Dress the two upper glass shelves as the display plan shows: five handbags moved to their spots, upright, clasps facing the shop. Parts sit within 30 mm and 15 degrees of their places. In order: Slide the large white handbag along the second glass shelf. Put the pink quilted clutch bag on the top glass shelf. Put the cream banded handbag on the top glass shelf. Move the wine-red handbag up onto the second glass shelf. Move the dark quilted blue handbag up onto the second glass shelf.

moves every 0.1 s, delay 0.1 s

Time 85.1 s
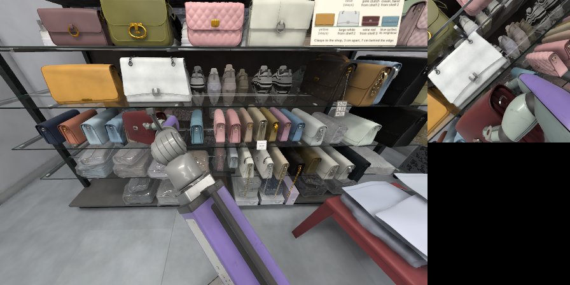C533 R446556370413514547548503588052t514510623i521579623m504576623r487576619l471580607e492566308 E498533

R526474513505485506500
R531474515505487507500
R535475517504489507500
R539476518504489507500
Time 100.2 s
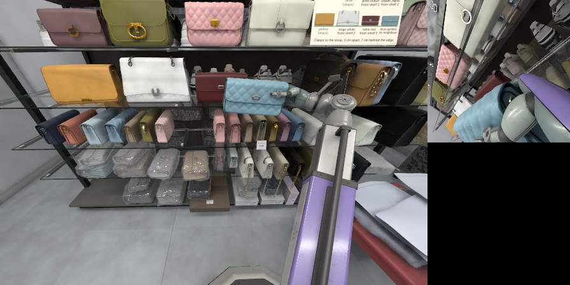C533 R559533393400493498498497600055t515508624i521579623m503576623r487577619l472588605e601553348 E498533

R550483527500506501500
R548488532501508500500
R545493537501510500500
R538498542501511500500
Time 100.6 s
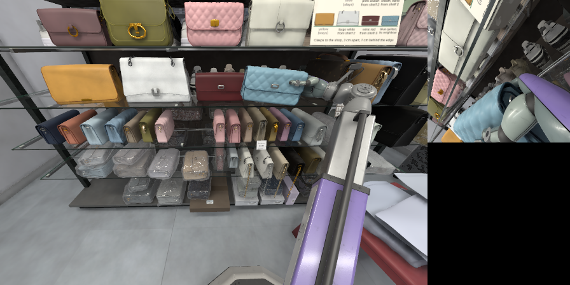C533 R578527404400493506507496600055t515508624i521579623m503576623r487577619l472588605e616547357 E498533

R529502545500511500500
R519507543500510499500
R511511537499508498500
R504513525499505496500
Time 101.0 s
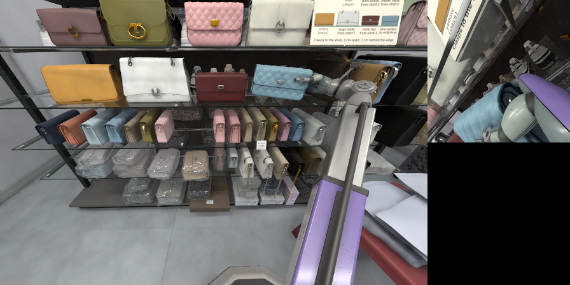C533 R589529421402495519520496598055t515508624i521579623m503576623r487577619l472588605e621548367 E498533

R500513513499503495500
R499511504498501496500t498522497i500485499m501493499r500497500l500499500
R500505500t499500500i500499500m500499500r499500500l500501500
R501500498t500499500i500501500m500501500r500501500
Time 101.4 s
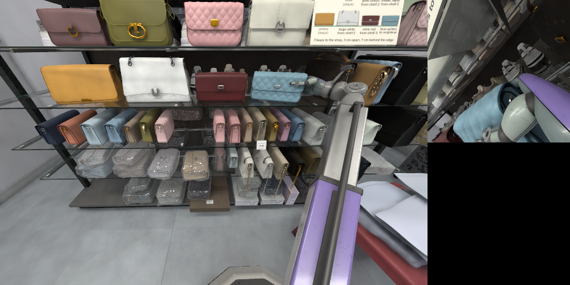C533 R590534427403502522522496597056t515507624i521580623m504577623r487577620l472588605e620549370 E498533

hold
Rt501500500i500501500m500501500r501501500l500501500
R501499499m500501500r500501500
Rt500497499i500505500m500505499r500505500l499504499
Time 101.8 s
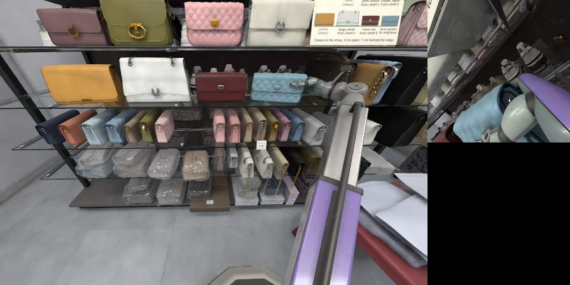C533 R590534426403502522522496597061t515505624i521582623m503578623r487579620l472590604e621549370 E498533

Ri500508500m500510500r500510500l500505498
Rt500496498i500510499m500512500r500512500l501506497
Rt500494498i500510498m501512500r500512500l500508496
Rt500493498m501509499r500509500
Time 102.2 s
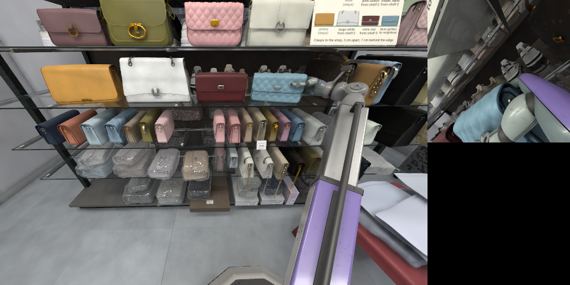C533 R590534426403502523522497597075t515500622i521591622m503589623r487590620l473596601e621549370 E498533

R499500500t499495499l499503498
hold
Rm500501500l500499501
Rt500501501l500497502
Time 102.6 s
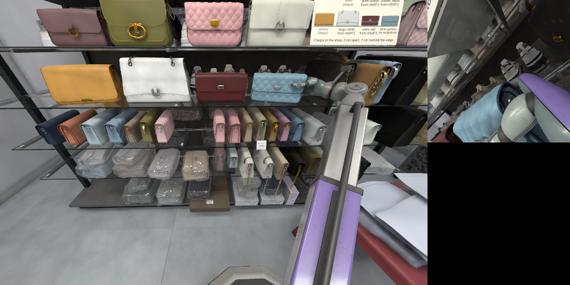C533 R590534427403502523522497597087t515495621i521596621m504596622r487597620l472600599e621549370 E498533

hold
Rt500502501
R501499499t500499500i500502499m500502500r500503500l500501499
R507499497500502499500t500499500l500501500
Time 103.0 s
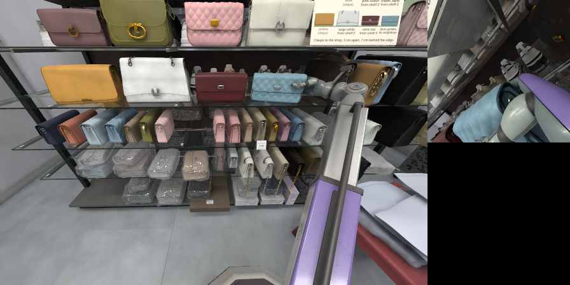C533 R590534427403502523522497597086t515496622i521596621m504597623r487597620l472597601e621549370 E498533

R516498495500503497500
R527498492499504496500t500500501
R532498490499506495500t500501501
R531498486498509496500l500499500
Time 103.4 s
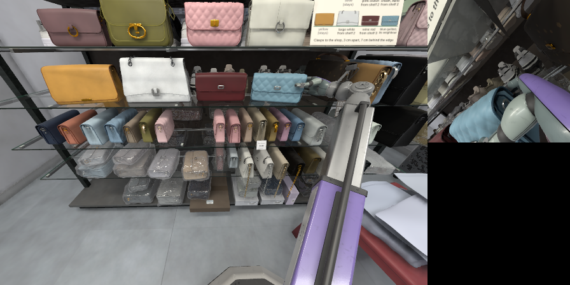C533 R598534425404506527527497596089t515494622i521598621m504599623r487600620l472598600e627547366 E498533

R524498481498512496500
R511499475498515497500
R499500470498518497500
R490501467498520498500
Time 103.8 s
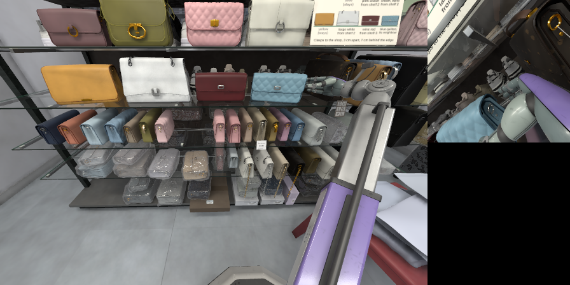C533 R606534419409511540540497592088t515495622i521598621m504599623r487600620l472597600e627545356 E498533

R484501465498520499500
R476502464498519499500
R468503465498519499500
R458503474498517499500
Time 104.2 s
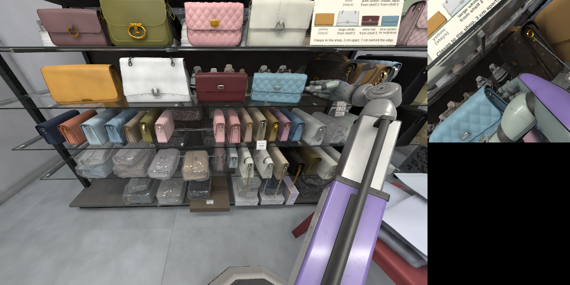C533 R600535405425514565565499576088t515496622i521598621m504599622r487600620l472597600e604547333 E498533

R451502486498515499500
R460501505498511499500
R478500520499508499500
R496500531499505500500
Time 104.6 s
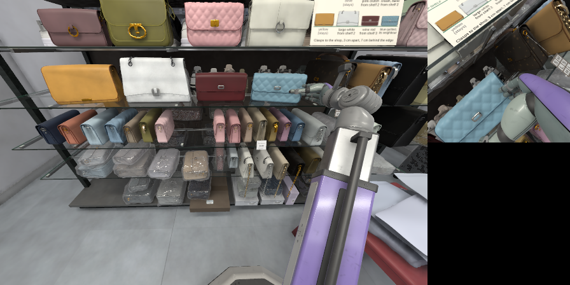C533 R585536402439517577579500562088t515496622i521598621m504599622r487600620l472597600e584548330 E498533

R506500533
R509500530
R508500523
R504500513m500501501
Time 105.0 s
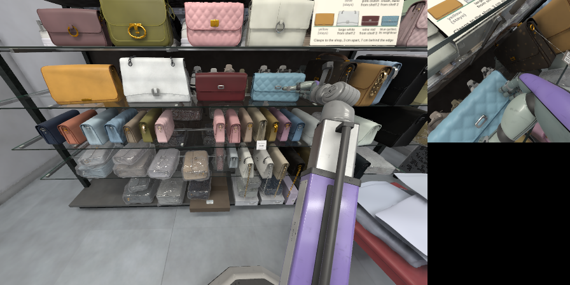C533 R586536414441517579580500559088t515496622i521598621m504598622r487600620l472597600e585547341 E498533

hold
hold
Rm499501500
hold
